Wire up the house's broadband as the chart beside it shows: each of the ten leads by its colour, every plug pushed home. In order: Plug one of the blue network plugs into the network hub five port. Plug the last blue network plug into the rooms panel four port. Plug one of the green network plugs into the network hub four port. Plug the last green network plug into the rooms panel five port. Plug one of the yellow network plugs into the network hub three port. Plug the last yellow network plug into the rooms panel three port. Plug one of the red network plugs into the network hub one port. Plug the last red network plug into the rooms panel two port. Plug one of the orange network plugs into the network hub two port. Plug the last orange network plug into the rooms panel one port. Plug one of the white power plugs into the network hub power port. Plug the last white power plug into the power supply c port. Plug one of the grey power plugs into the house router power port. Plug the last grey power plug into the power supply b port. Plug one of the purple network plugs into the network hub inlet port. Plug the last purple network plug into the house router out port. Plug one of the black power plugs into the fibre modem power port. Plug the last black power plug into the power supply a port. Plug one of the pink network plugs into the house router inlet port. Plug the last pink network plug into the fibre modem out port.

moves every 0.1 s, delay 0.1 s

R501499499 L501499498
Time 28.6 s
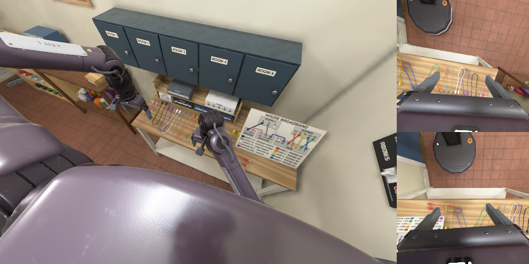C559 R508644312500600500405500532110e547622237 L423637355500600500405500532110e393524301 E519559

R501500499
R503502500501500500500
R507506501503501499500
R512509502504502499500
R516513504506503499500
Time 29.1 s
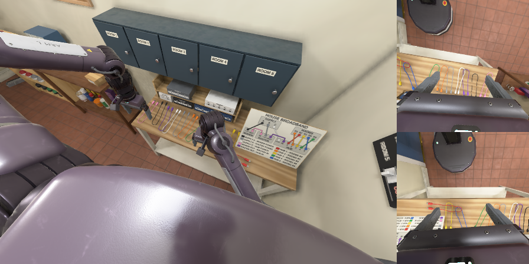C559 R509646313501600502405500533110e548623237 L423637355500600500405500532110e393524301 E519559

R520516506507503498500
R524518507509503498500
R529520508510503497500
R533520507511503497500
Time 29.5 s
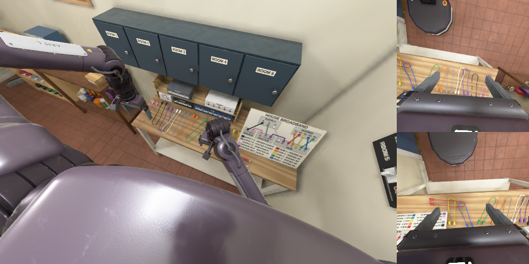C559 R517653316504599512407499537110e556624232 L423637355500600500405500532110e393524301 E519559

R535520507513502497500
R538519506515502497500
R540516506515501497500
R541513504515499497500e535491476
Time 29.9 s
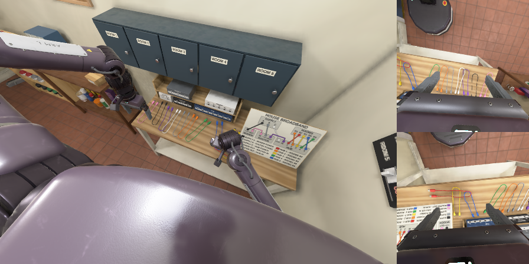C559 R532662320509595530408496540110e569623223 L423637355500600500405500532110e393524301 E519559

R541510503516497497500 L500499499
R540507500516495497500
R538503498515493497500e540479478
R536500496513491496500e541474482
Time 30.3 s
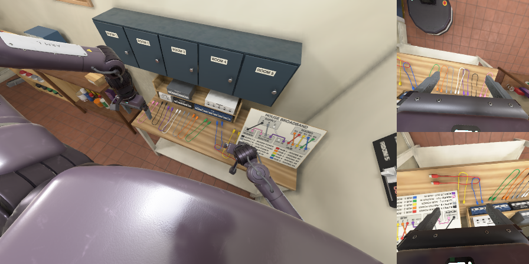C559 R550666321512585552406492534110e584618212 L423637356500600500405500532110e393524301 E519559

R535499494511489496500e539470484
R534499491510488496500e537467486
R533498489508487496500e535464488
R533497486505487495500e533462491
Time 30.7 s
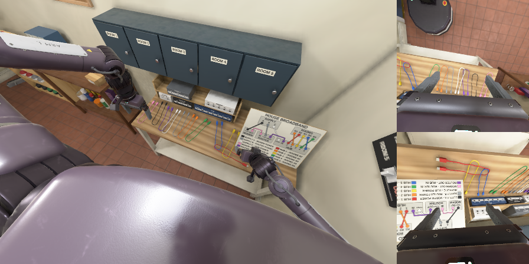C559 R565666319507574567402493518110e602604204 L422637356500600500405500532110e393524301 E519559

R533496484502487495500e530460493
R501500499501500501500
hold
R501500499500500500500
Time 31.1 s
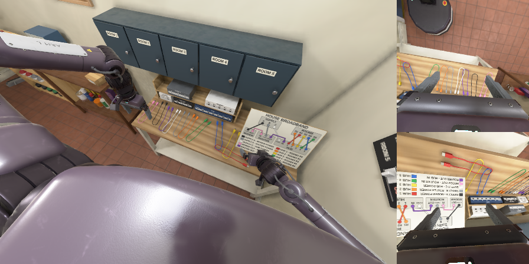C559 R570666318503571570401494511110e607599202 L423637356500600500405500532110e393524301 E519559

R501499499
hold
R505498496499499500460 L503500497501502500460
R518495485498494499460 L508505495505507498460
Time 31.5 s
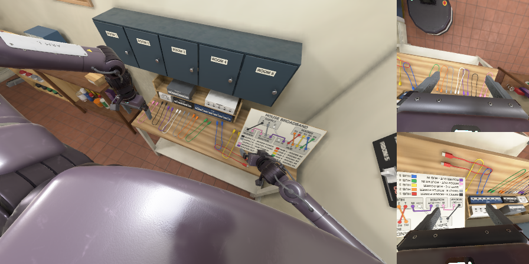C559 R569666318503571570401494510110e608599202 L423637356500600500405500532110e393524301 E519559

R534491473497489498460 L514508491509511496460
R500500497500500501500 L499494498498496502500
L492489502493491504460
R501501499500500500460 L500494502497497501460
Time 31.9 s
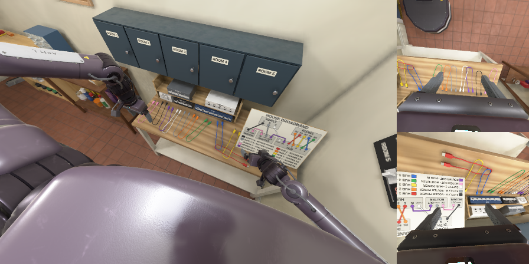C559 R570665317503572570401494510099e609598202 L424638354501600503407500536085e392525299 E519559

R502500499501500500460 L502499497500500500460
R501499498501500501460 L502498498500500500472
R501500497500500500472
hold
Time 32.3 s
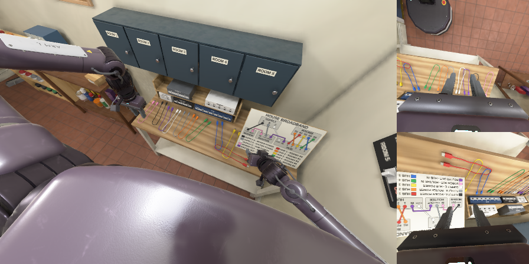C559 R570666317502571570401493510042e608598201 L424637355501600500406501534028e394524300 E519559

R502499498
B502502500
B509508498
B519516495
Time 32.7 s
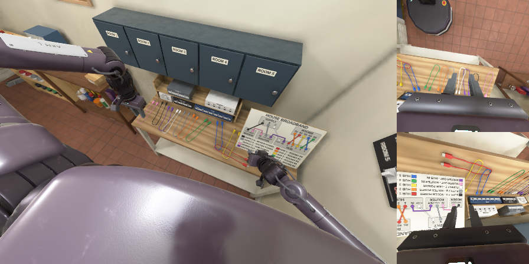C559 R570666317503572570401494510028e607598203 L423637355501600500406500534028e393524303 E519559

B529524493
B537531492
B543537490
B546540489
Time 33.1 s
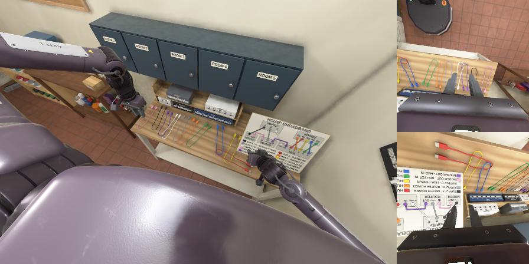C559 R569666319503571570401494510028e604599206 L422637357500600500406500534028e391525306 E519559

B546540489
B544537489
L502496495 B540533490
B533528492
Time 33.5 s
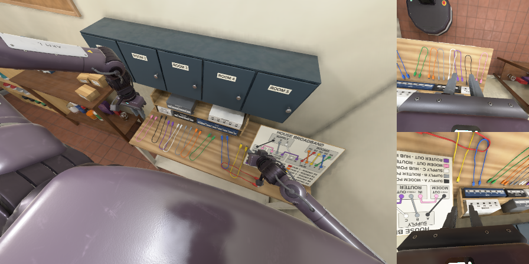C559 R569666317503572570401494510028e608599201 L423638355501600500406501534028e393524300 E519559

B525521494
B515512496
hold
R502499496
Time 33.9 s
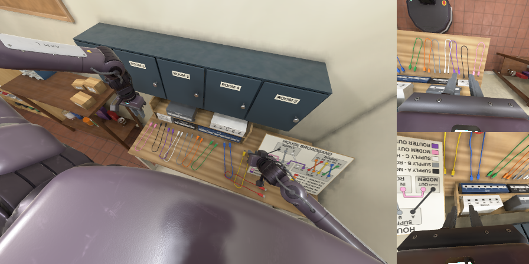C559 R570666316503572569401494510028e608598199 L423637354501600500406501534028e393524298 E519559

hold
hold
hold
hold
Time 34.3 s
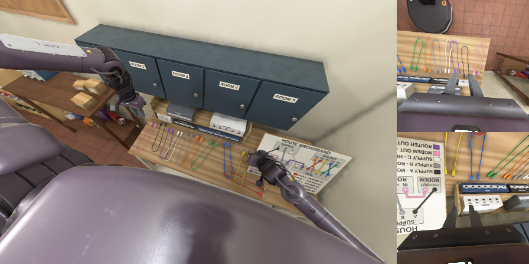C559 R569666318503571570401494510028e607599203 L423636356500600501406500534028e392525302 E519559

hold
hold
hold
hold
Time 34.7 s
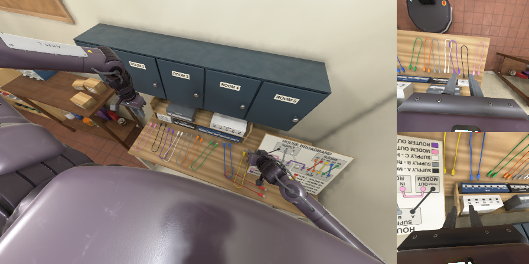C559 R569666317503572570401494510028e607599202 L423637355501600500406501534028e393524300 E519559

E496498
E478492
E452482
E432475
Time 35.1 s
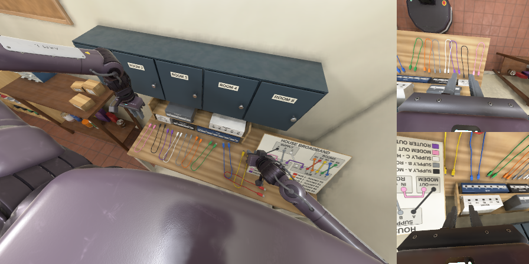C558 R567666319501572570400494508028e608599205 L420637354500600500405500531028e391525298 E517558

E432474
E453482
hold
hold
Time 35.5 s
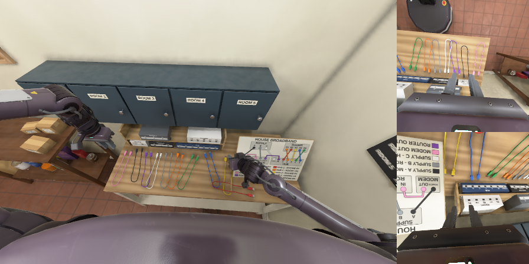C553 R542668333483572568402494481028e611601234 L391639327500600500400500505028e377526266 E502553

hold
hold
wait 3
R501499499 L501500499
Re500504501 L501503499e501504503
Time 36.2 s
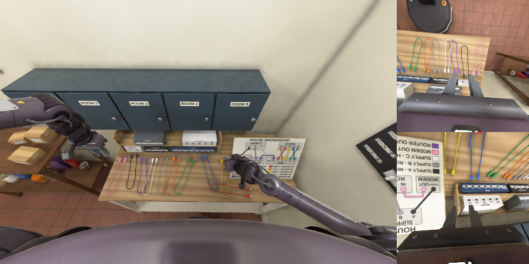C552 R538668334480572567403494478028e611601237 L388639324500600500400500502028e376527262 E500552

Re502506501 L500506499e501508502
R500499499e503508502 L500509499e501511502
Re503509502 L501511499e501512502
Re503511502 L501514498e501514502
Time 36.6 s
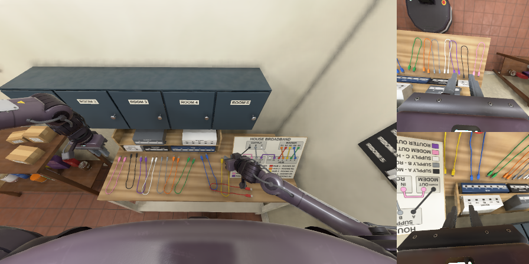C552 R538665334480572567403494478028e612600237 L387639324500600500400500502028e376527262 E500552

Re504512502 L501516498e501517502
Re504513502 L501517499e501519502
Re504514502 L501518499e501519503
Re504515503 L500519499e501519503
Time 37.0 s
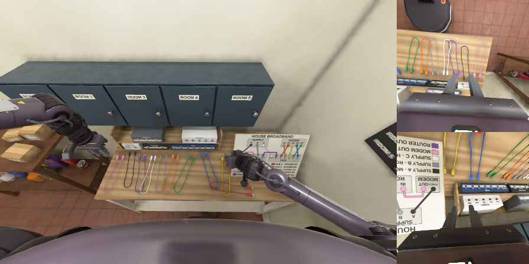C552 R538658335480572567403494478028e614597238 L388639324500600500400500502028e376527262 E500552

Re503516503 L500520499e501520503
R501499499e503516503 L501520499e501521503
Re502517504 L501519499e501520502
Re501518504 L501519498e501520502
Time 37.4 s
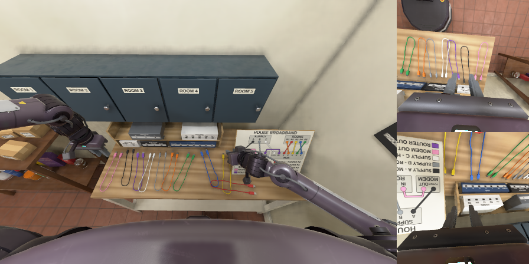C552 R538649334480572567403494478028e616595238 L388640324500600500400500502028e376527263 E500552

Re501518505 L500517498e501519502
Re500518506 L500516499e501518501
Re499517505 L501514499e501516502
R501500499e499514505 L501511499e501513502
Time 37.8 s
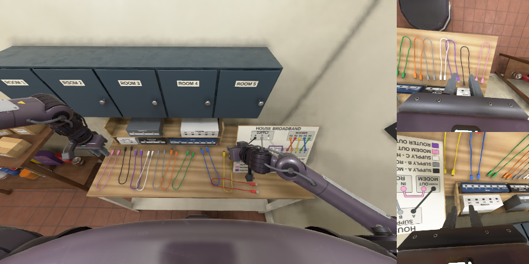C552 R538640334480572567403494478028e617593240 L388639324500600500400500502028e376527262 E500552

Re499511504 L500508499e501509502
L500506498e501507503
R500500499 L501504499e501504503
hold
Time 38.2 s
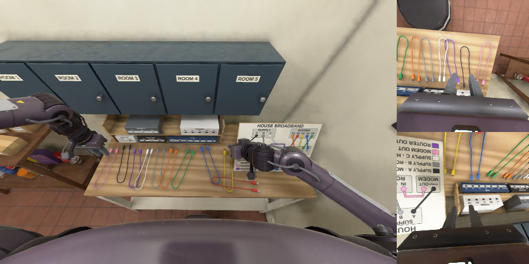C552 R538635334480572567403494478028e617593241 L388639324500600500400500502028e376527262 E500552

hold
hold
R492516508498499499500 L508502498504506500500
R483531518497498498500 L517505498507512499500
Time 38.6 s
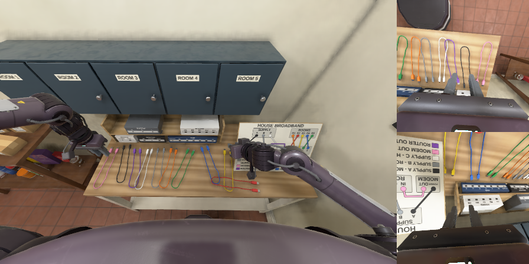C552 R538635334480572567403494478028e616593242 L388639324500600500400500502028e376527262 E500552

R478536521497498498500 L520507497508515498500
R479536521497498497500 L520507498509515498500
R479536521496498497500 L520507497509514498500
R480536520496498498500 L521506497509514497500
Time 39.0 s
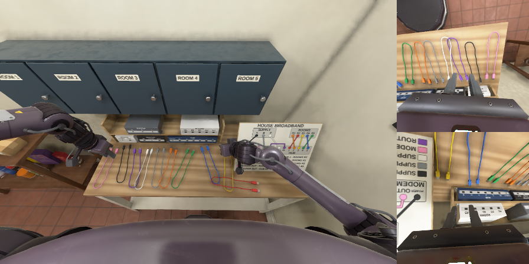C552 R530650343481576563403496475028e605605249 L395642323504599512403501522028e373530257 E500552

R480536520497498498500 L522506498509514497500
R480535520497498497500 L522506497508514497500
R482531518497498498500e475507524 L521506497508515496500
R485526515498499498500 L521506497508515496500
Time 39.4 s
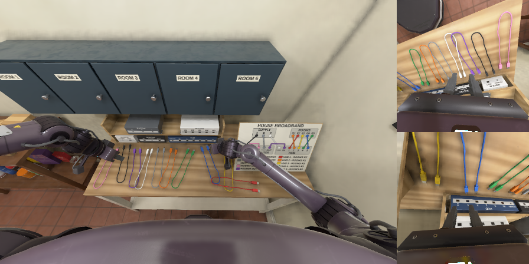C552 R521666353483580558404499473028e593612259 L405645323512597523410501543028e370535251 E500552

R490518511499499498500 L522505496508514496500
R494511506499499499500 L522505496508514495500e498507496
R499505502 L519505496506513495500e498505498
R500502499 L516504496505511496500
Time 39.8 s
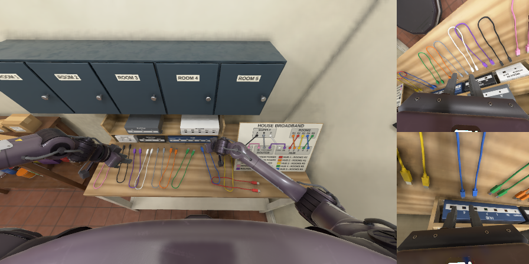C552 R516674358484582555404501471028e586613265 L414648322524592530421501562028e369539247 E500552

L512502497504507497500
L508501497503505498500
hold
hold
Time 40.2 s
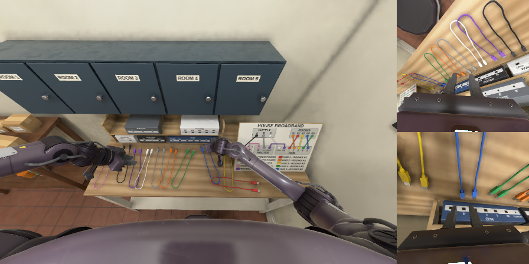C552 R515675359484582555404501471028e586613265 L419650321532589532430500571028e368542247 E500552

hold
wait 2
R502499499 L501497497
hold
hold
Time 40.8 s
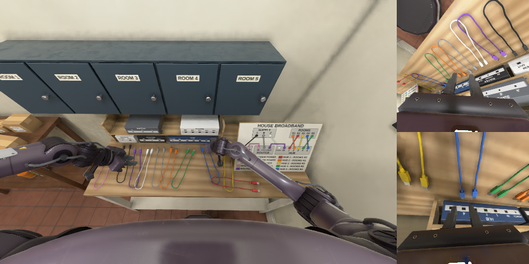C552 R516675359484582555404501471028e586613265 L420650321533589532430500572028e368541246 E500552

hold
R499512505
R497524510500499501500
R497526511
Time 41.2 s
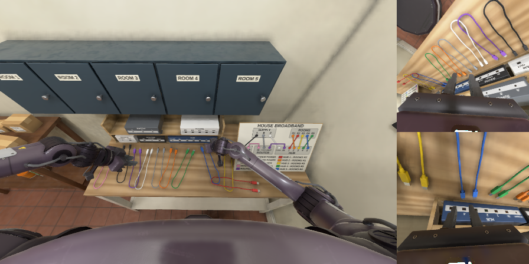C552 R515677360484582555404501471028e585613266 L420650321533589532430500572028e368541246 E500552

R498523509
R499520505
R501515501
R501510499
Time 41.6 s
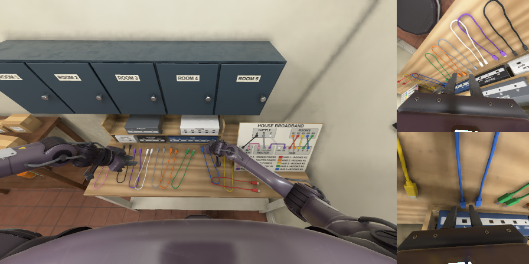C552 R514688364483582555405500470028e580614268 L420650321533589532430500572028e368541246 E500552

R501506499
hold
R500500500
R501499499500500500472
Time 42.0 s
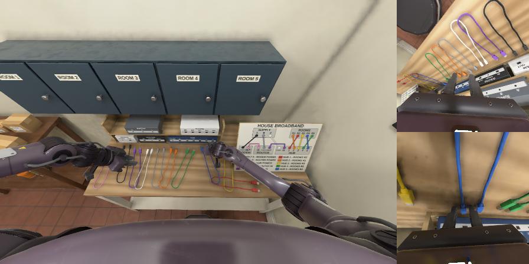C552 R514692364483582555405500470028e578615269 L420650321533589532430500572028e368541246 E500552

R501499499
hold
hold
hold
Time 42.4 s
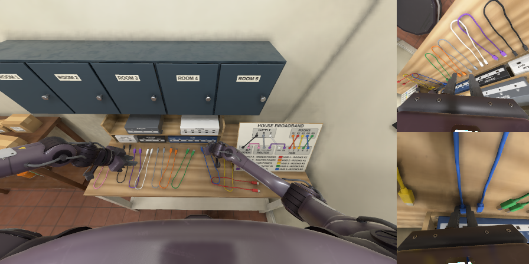C552 R514692364483582555405500470014e578615269 L420650321533589532430500572028e368541246 E500552

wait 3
R501487497
R502476494500501500500
R504476488499504500500
R505483481499506500500
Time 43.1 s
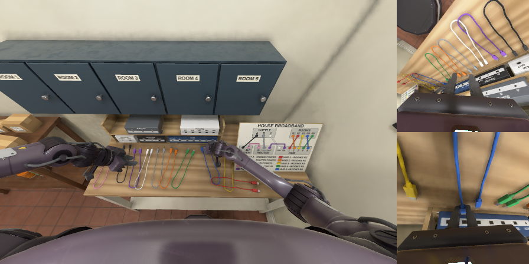C552 R515685362484582555404500472014e582614266 L420650321533589532430500572028e368541246 E500552

R508489478500509500500
R510494479499512500500e509501490
R512498489499514500500
R512499501499513500500
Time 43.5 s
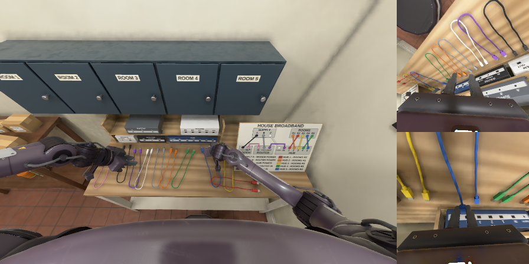C552 R517681354490583555401499484014e585615262 L420650321533589532430500572028e368541246 E500552

R509501510499511500500
R507502515500508499500
R504503515500504499500
R502503512
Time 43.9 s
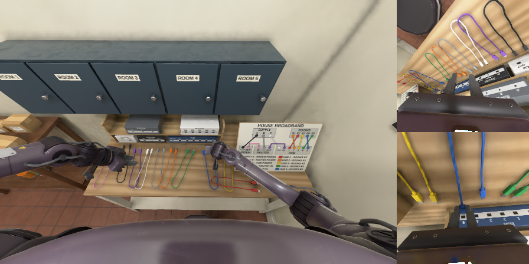C552 R521682358500583555400500501014e582615264 L420650321533589532430500572028e368541246 E500552

R501502509
R501501505
hold
hold
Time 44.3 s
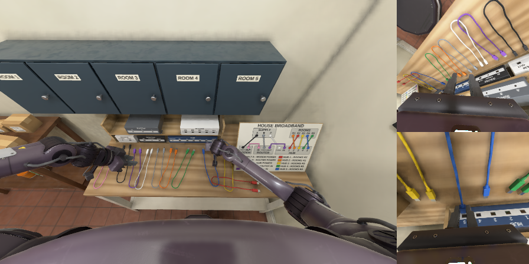C552 R522683362501583555400500501014e580615266 L420650321533589532430500572028e368541246 E500552

hold
hold
R501499503
R501499507
R500499508501500501500
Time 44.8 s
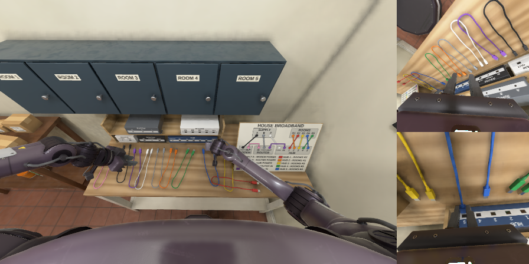C552 R522683363501583555400500501014e579615266 L420650321533589532430500572028e368541246 E500552

R500499508
R501499507
R501498509
R502499511
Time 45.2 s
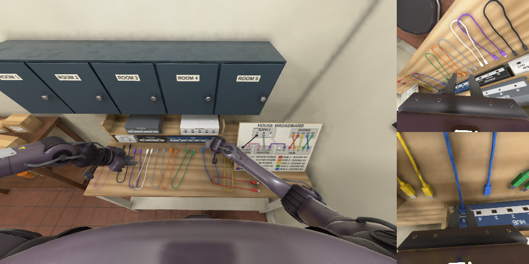C552 R521683366500583556400500501014e578615268 L420650321533589532430500572028e368541247 E500552

R502500514
R501500511
R501500509
hold
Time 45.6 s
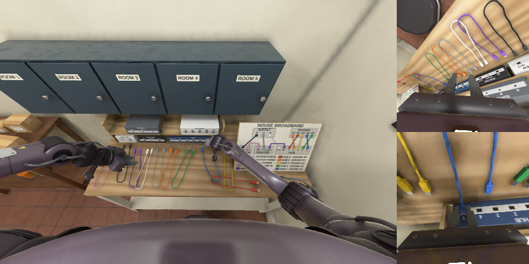C552 R522683370500584555400500501014e575615271 L420650321533589532430500572028e368541247 E500552

hold
R502500507
R501500506
hold
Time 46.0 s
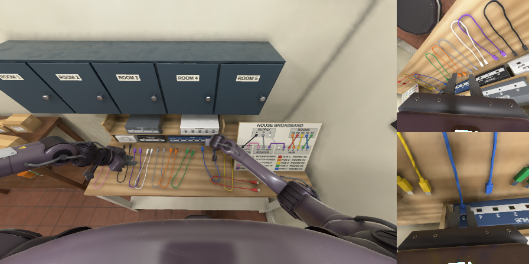C552 R522683370501584555400500501014e575615271 L420650322533589532430500572028e368541248 E500552

hold
R501500502
R501500499500500501514
R501500499500500500511
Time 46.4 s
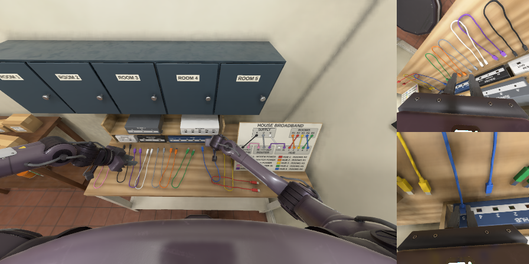C552 R522683369500583555400500501014e576615270 L420650321533589532430500572028e368541247 E500552

hold
R501500499
hold
hold
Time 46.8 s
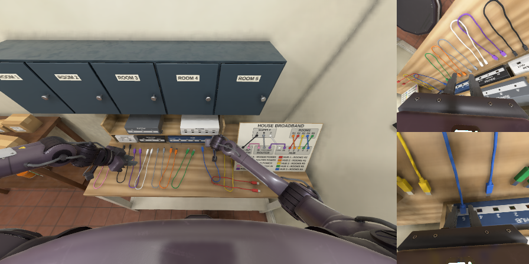C552 R522683369501583555400500501025e576615269 L420650321533589532430500572028e368541246 E500552

hold
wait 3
R498489492
R494480484500499500503
R486481480501498500500
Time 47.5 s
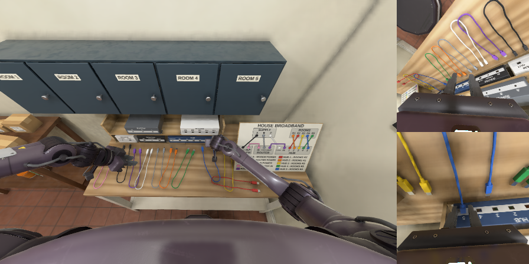C552 R521681367501583555400500501025e577615268 L420650321533589532430500572028e368541246 E500552

R479487481501497500500
R473493483501496500500
R472497485501496500500e495499505
R478499488501496500500
